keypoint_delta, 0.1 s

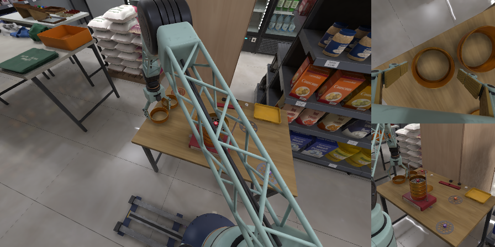R -208 804 734, 0 100 0, 80 0 59, 163. Base. Camera 854, 0 79 62, 100 0 0

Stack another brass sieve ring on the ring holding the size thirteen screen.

R500511500500500500500500500 B500500500
